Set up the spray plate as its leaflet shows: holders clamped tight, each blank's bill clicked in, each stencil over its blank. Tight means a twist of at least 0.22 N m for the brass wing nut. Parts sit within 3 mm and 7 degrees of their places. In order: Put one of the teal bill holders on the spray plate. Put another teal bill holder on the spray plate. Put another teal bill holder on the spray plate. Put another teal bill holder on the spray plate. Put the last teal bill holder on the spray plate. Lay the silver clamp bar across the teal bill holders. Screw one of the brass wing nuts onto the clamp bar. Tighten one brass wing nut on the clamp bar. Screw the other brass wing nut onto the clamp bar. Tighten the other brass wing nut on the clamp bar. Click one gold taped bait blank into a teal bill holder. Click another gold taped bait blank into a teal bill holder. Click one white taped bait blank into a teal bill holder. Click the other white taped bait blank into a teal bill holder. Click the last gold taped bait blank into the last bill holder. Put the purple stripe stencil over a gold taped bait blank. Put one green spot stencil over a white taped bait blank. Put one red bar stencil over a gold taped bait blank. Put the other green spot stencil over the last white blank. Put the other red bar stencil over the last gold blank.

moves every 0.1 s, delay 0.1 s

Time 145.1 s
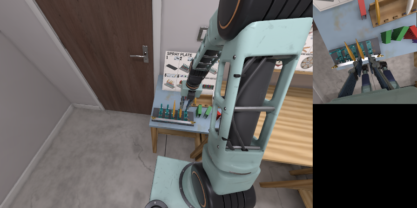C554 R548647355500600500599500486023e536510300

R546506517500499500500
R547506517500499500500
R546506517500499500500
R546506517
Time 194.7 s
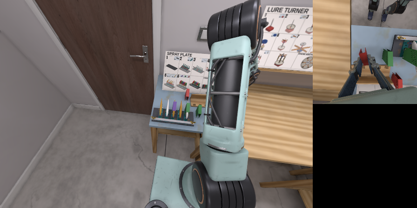C554 R599651354500600501405500469020e540526318

R468477502500456500500
R466482503499455500500e488482479
R467487503499456500500
R468489503499455500500
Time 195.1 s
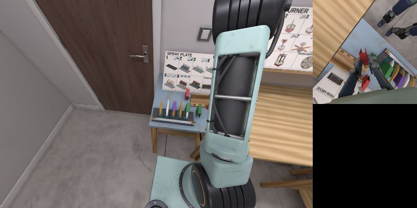C554 R584643355501600500445501416020e536516308

R469490502500454501500
R469490502500455501500
R469490502500455500500
R469490502499455500500
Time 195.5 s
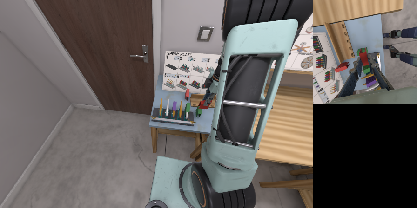C554 R571638357501600501512501401020e535510300

R468490502499456501500
R468490503499455501500
R466490503500455500500
R463491503500456500500
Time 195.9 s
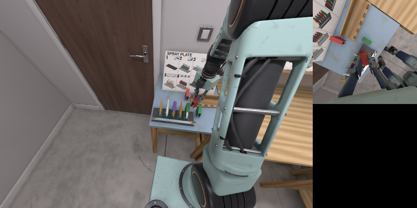C554 R556634358501600500573500431020e534507294

R463495502500460501500
R466502502500465501500
R475511501500474501500
R486517501500483500500
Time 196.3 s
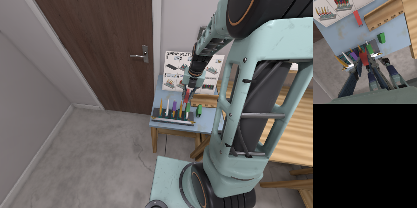C554 R542634359500600500597500477020e533507293

R495514501500491500500
R499507500
R500502500
hold
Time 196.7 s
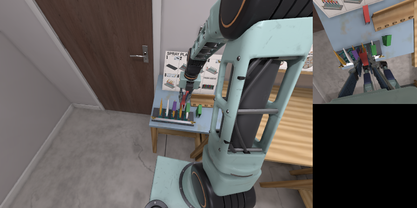C554 R541638359500600500599500485020e532508296

hold
hold
R500504500
R500508500500499501500
R501512500
